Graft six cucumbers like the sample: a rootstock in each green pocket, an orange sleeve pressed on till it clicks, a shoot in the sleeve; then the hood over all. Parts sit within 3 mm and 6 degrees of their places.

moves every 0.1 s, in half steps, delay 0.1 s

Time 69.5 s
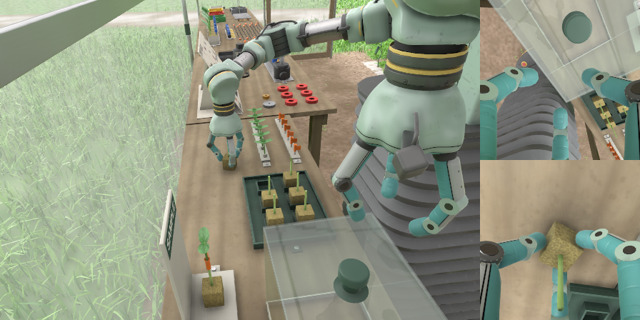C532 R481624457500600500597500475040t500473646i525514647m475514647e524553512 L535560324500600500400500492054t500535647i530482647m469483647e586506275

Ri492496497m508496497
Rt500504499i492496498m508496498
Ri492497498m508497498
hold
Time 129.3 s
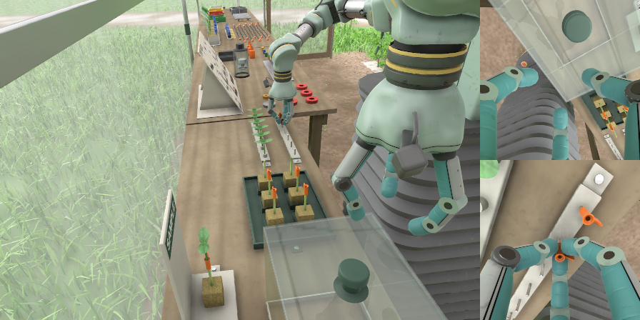C532 R528623515500600500600500508006t500489646i509505646m490505647e580538555 L535560324500600500400500492054t500535647i530482647m469483647e586505275

R500454480500484500500
R499448460500470500500t500503499
R497454438500460500500
R496464423500458500500
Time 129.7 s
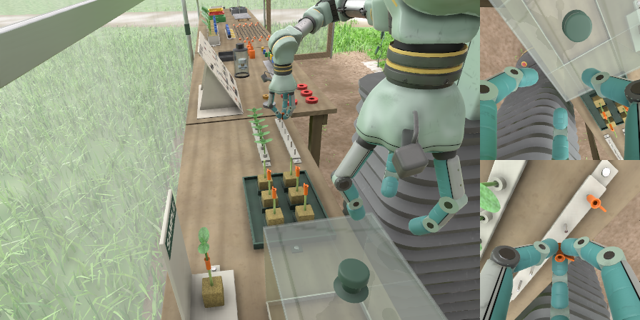C532 R528615510500600499598500521006t500489646i509505646m490505646e580537555 L536560324500600500400500492054t500535647i530482647m469483647e586505275

R495472413500458500500
R496476409500458500500e422498473
R496478409500456500500e416496467
R497478411500456500500e415496461
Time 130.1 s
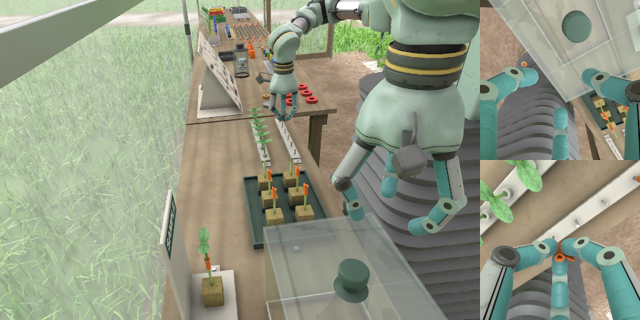C532 R527610494500600500589500546006t500489646i509505646m490505646e569538552 L535560324500600500400500492054t500535647i530482647m469483647e586505275

R498478409500458500500
R498476409500458500500
R496476409500458500500
R497476411498458500500
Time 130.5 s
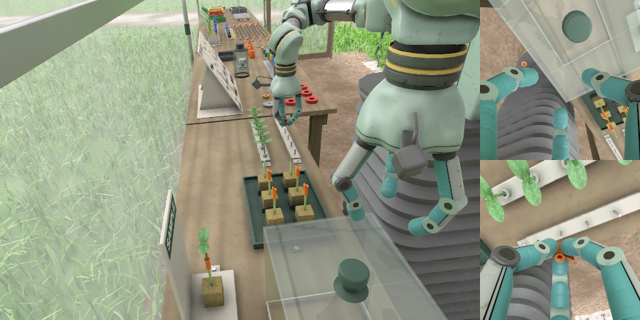C532 R526607478500600500573500569006t500489646i509505646m490505646e553537544 L535561324500600500400500492054t500535647i530482647m469483647e586505275

R495478411498458500500
R497478411498458500500
R497478411500458500500
R497478411500458502500
